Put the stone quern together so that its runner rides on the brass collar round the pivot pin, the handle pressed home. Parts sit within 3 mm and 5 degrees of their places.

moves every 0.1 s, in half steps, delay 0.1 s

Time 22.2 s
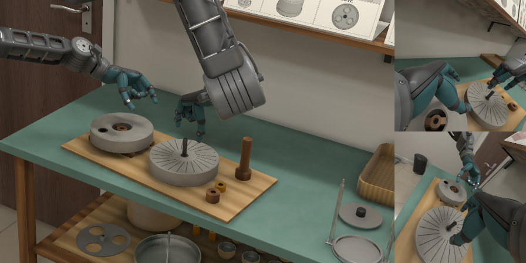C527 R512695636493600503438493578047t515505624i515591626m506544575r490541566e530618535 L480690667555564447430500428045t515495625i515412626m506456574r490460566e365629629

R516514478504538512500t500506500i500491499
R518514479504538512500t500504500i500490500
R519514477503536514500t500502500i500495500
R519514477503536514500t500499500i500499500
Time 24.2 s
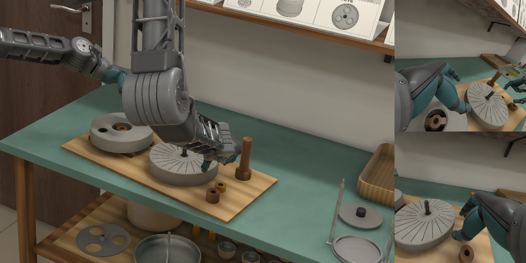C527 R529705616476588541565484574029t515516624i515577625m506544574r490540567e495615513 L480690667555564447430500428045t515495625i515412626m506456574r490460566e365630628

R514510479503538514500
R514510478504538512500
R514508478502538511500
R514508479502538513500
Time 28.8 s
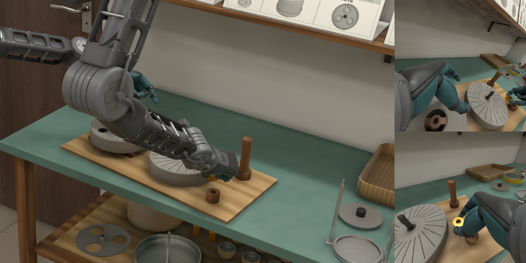C527 R528710611481582554594500533013t515527624i515565625m506544564r490542557e469617521 L480690667555564446430500428045t515495625i515412626m506456574r490460566e365629629

R444452484502464501500
R451456493500462500500
R459462509500462500500
R470468525502464501500
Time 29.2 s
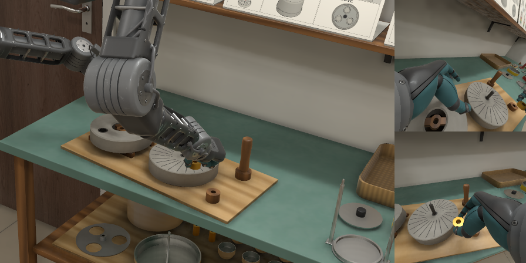C527 R516700608468582547583500556013t515527624i515565625m506545563r490542556e481608506 L480690667555564446430500428045t515495625i515412626m506456574r490460566e365629629

R480476538502464501500
R490482552500464500500
R494488564500462500500
R500492572500462500500
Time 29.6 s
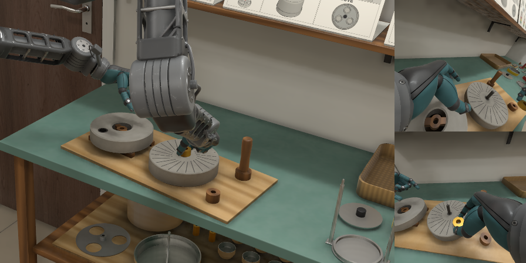C527 R511695615457582538566500575013t515527624i515565625m506545563r490542556e499607505 L480690667555564447430500428045t515495625i515412626m506456574r490460566e365629629

R505496574500464500500
R505496574500466500500
R503500569499470502500e586514573
R504502559500476500500e558514563
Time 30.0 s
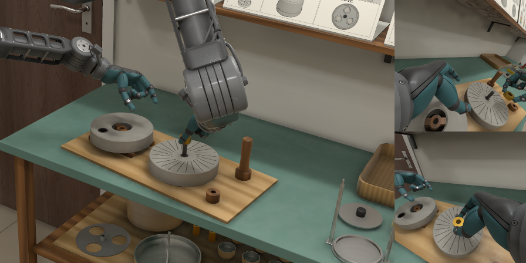C527 R510694629449582525545500590013t515527624i515565625m506545563r490542556e522611517 L480690667555564447430500428045t515495625i515412626m506456574r490460566e365629628

R503504546500484500500
R499502525
hold
hold
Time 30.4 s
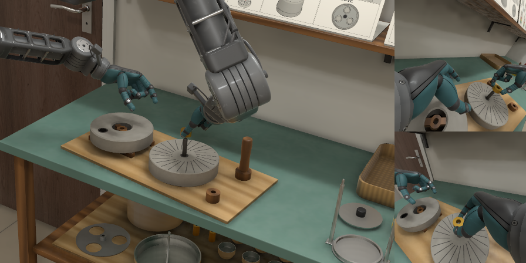C527 R511694638446582519533500594013t515527624i515565625m506545563r490542556e530613527 L480690667555564447430500428045t515495625i515412626m506456574r490460566e365629628

hold
hold
R499510502503500503500
R499520502
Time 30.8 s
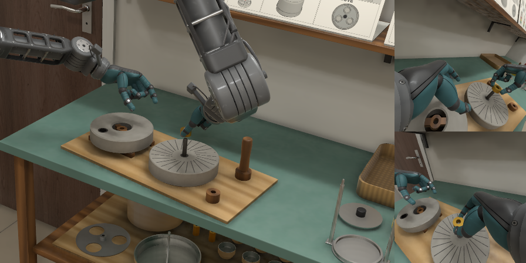C527 R511695638446582519533500594013t515527624i515565625m506545563r490542556e530613527 L480690667555564447430500428045t515495625i515412626m506456574r490460566e365629629

R502524501501500503500
R500524500
R500530500
R502536501
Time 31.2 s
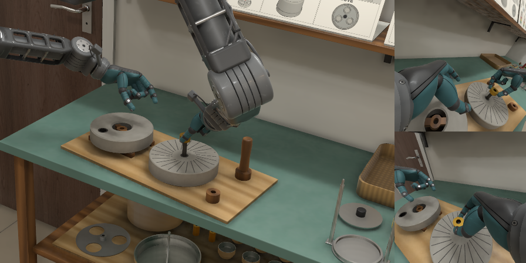C527 R511700638444581520533500594013t515527624i515565625m506545563r490542556e532614529 L480690667555564447430500428045t515495625i515412626m506456574r490460566e365629629

R502542501
R502544501
R501538498
R501528498
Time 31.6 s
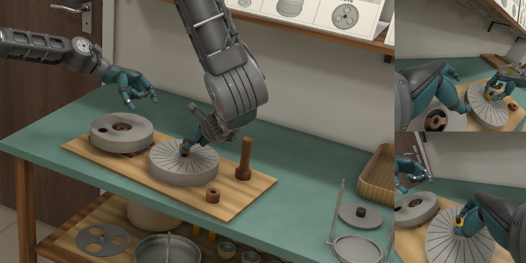C527 R511708638444581520533499594013t515527624i515565625m506545563r490542556e530617533 L480690667555564447430500428045t515495625i515412626m506456574r490460566e365629628

R501516498
hold
hold
R500506500
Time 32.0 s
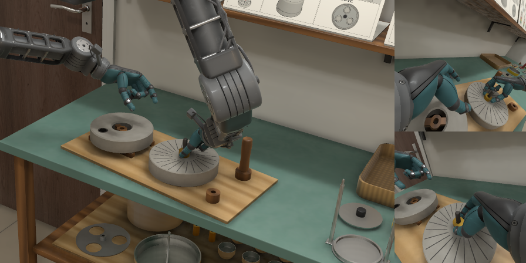C527 R511711638444581520533499594013t515527624i515565625m506545563r490542556e528619535 L480690667555564447430500428045t515495625i515412626m506456574r490460566e365629628

R500508500
R500508500
hold
R499506497
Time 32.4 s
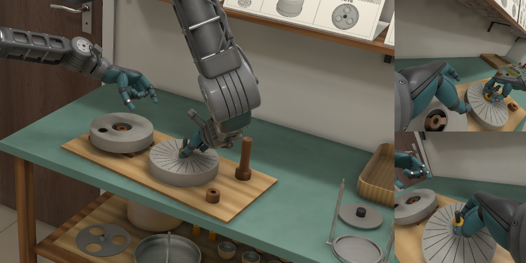C527 R511711639444581520533499594013t517527624i515565625m506545563r490542556e527619535 L480690667555564447430500428045t515495625i515412626m506456574r490460566e365629629

Rt498510497r500501500
Rt498508498i501492498
R499502497t499502499i500497499r499500500 L497500501502502501500
R499498497t500499500i500501500r500499500 L494502500506504502500
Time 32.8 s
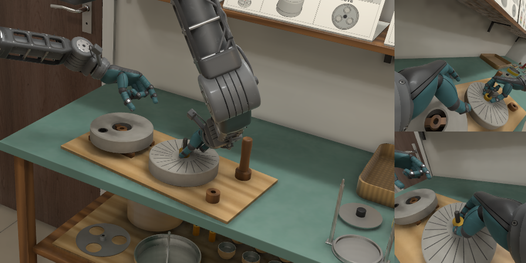C527 R511711639444581520533499594013t517527624i515565625m506545563r490543556e527619535 L480690667555564447430500428045t515495625i515412626m506456574r490460566e365629629

R498494499t500497500i500503500 L491502501508506501500
R500484500t500495500i500505500 L487502500510506501500
R501464503t500491500i500510500m500499505r500499505 L484502503512508502500
R501444503t499495500i500507500m500499506r500498507 L484502503511510504500
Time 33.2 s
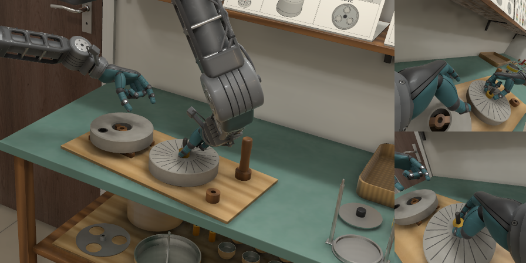C527 R511709638445581520533499594020t516522624i515570625m506545563r490542556e529618534 L478690667552568449427503431045t515495625i515412626m506456574r490460566e364629630

R496428505502498501500t499486500i500515500m500500506r500499508 L482502502514510503500
R488424509503494499500t499487500i500513500m500500506r500499505 L482504502516510504500
R478444515506484496500m500500505r500500503 L478506501516512504500
R469470523509472493500m500499504 L480504503515512505500
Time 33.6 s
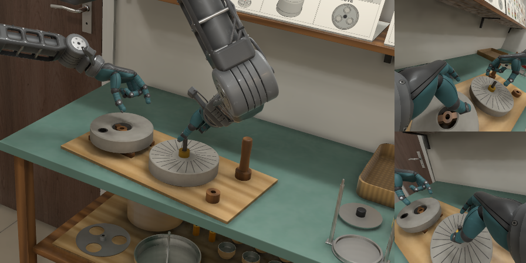C527 R510695640445581519530498595042t515508624i515586626m506544571r490540565e534613530 L474691668547574452423508437045t515495625i515412626m506456574r490460566e361628631

R463486531512466491500r500500501 L479504505516512504500
R459492532512464491500m500500501 L480504501516512504500
R457496531512462491500 L478506501516510504500
R459498530512462491500 L480504501516510504500
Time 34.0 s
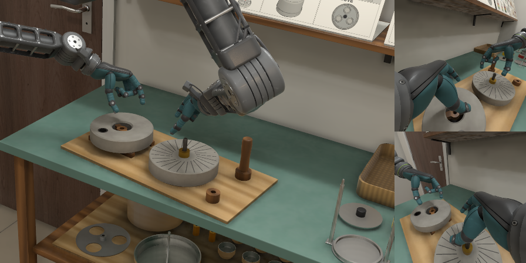C527 R502692645446583513507489599045t515505624i515588625m506543574r490540566e537613536 L469692669541581457417513445045t515495625i515412626m506456574r490460566e357627634

R460498528512464491500 L480504501516512504500
R461500526512464491500 L480504503515512505500
R464500523512464490500 L478504503515512505500
R466500524512464490500 L480504501514512503500
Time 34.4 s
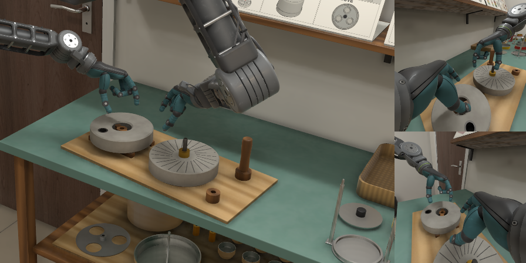C527 R494692651449586506480481596046t515505624i515588625m506544574r490540566e536617544 L465693670535587464413516454045t515495625i515412626m506456574r490460566e353625636

R467502520510464491500 L480504501516512504500
R469502521510464491500 L480504501516510504500
R474504520512464491500 L480504501516510504500
R474506518512464491500 L478506501516512504500
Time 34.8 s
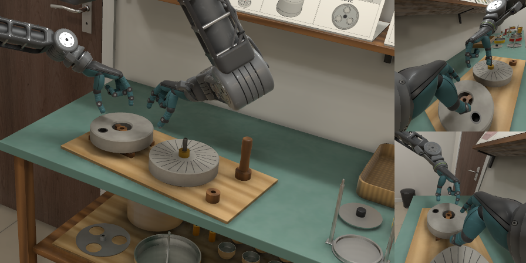C527 R488693655454589500455476586046t515505624i515588625m506544574r490540566e535620553 L461694670530591471409518462045t515495625i515412626m506456574r490460566e350623638

R476506519512464490500 L478506503516512504500
R477506517512464490500 L478504503516512504500
R479506516512464491500 L480504501516510504500
R482508515510464491500 L481504500516510504500
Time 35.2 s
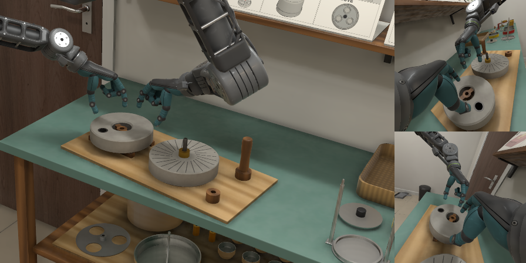C527 R483694658461592497433473569046t515505624i515588625m506544574r490540566e533622563 L456696671526594480406519472045t515495625i515412626m506456574r490460566e346621640

R486510516510464489500 L483506500516512504500
R488510517512464490500 L483506500515512505500
R489510517512464491500 L485506501515512505500e492494499
R491510518512466491500 L485506499514512503500e492494497
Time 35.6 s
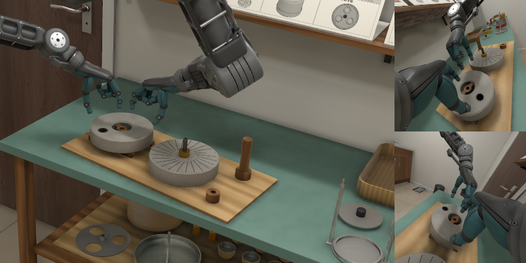C527 R481696662468595496416473547046t515505624i515588625m506544574r490540566e531623573 L452697671521597489403519482045t515495625i515412626m506456574r490460566e344619641

R494512517512466490500 L487506500516512504500e491494501
R496514518510464489500 L487506500516510504500e492494504
R498514518510464489500 L490506499514508503500e493496502
R499514521512464491500 L490508499510508501500e496496501
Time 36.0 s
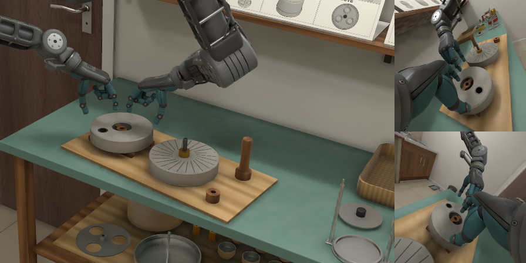C527 R480699665475597496405477522046t515505624i515588625m506544574r490540566e529622584 L450698671518598498402518491045t515495625i515412626m506456574r490460566e342618641

R500514517512466491500 L493516495506506502500e499500502
R501514515510468491500 L496524494
R500520511506478494500 L502522494
R501524509503488497500 L504516495
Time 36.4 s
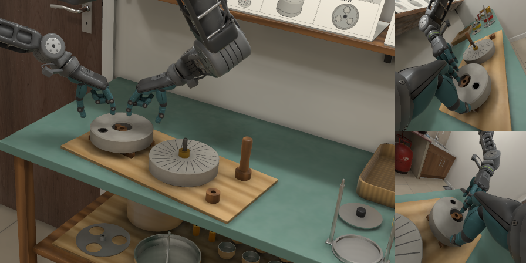C527 R480702669482598499402482498046t515505624i515588625m506544574r490540566e526620594 L449702671517598501402517495045t515495625i515412626m506456574r490460566e342618641

R501518503 L504508495
hold
hold
hold
L500500500
